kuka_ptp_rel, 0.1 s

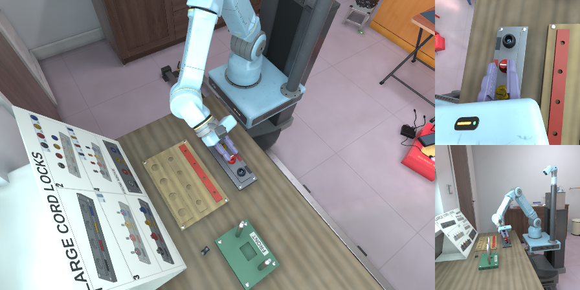R joints -19 29 15 109 52 58 41, 428 388 46, -22 78 -58, 97 26 -1, 19. Torso joints 277. Base. Camera 682 671 695, -32 -43 -85, -83 55 4

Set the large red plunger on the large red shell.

PTP_REL {A1 -0.02, A2 0.04, A3 -0.03, A4 -0.18, A5 -0.13, A6 0.08, A7 0.14}
